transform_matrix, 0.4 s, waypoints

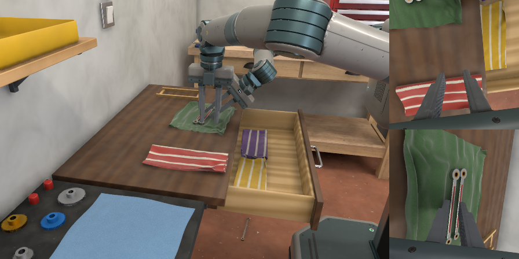R 671 -77 837, 73 0 -68, 67 -12 73, 18. L 637 163 921, 1 0 -100, -100 1 -1, 34. Base. Camera 492 1058 1333, 19 -88 -45, -98 -21 1
right matrix: 0.084 0.673 0.734 0.671 0.993 -0.121 -0.003 -0.077 0.087 0.729 -0.679 0.837; gripper: 0.018
left matrix: -0.005 -1.000 0.007 0.637 -1.000 0.005 -0.002 0.163 0.002 -0.007 -1.000 0.921; gripper: 0.034
base: 0.000 0.000 0.000

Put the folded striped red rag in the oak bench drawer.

right matrix: 0.092 0.749 0.656 0.642 0.993 -0.120 -0.003 -0.082 0.077 0.652 -0.754 0.859
left matrix: -0.005 -1.000 0.007 0.636 -1.000 0.005 -0.002 0.162 0.001 -0.007 -1.000 0.922
